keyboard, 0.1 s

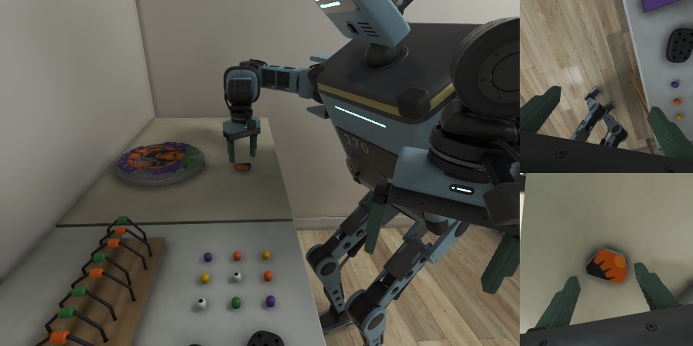R -52 393 840, 1 100 0, -81 1 -58, 69. L 194 238 237, 0 100 0, -88 0 47, 110. Base. Camera 439, 1 48 88, 100 -1 0

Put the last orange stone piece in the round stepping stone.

R> f7
